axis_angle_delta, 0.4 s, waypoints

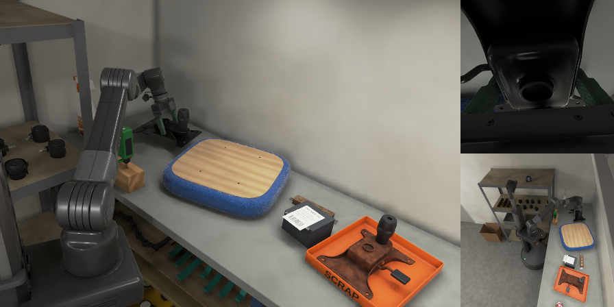R 491 579 1021, 21 -26 -94, 79 61 0, 94. Base. Camera -21 -822 1711, 45 76 -47, 88 -46 9

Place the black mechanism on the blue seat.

position: 2.3 -5.3 3.2; rotation: -0.03 -0.02 1.00 14.6; gripper: 8.4
base: 0.0 0.0 0.0
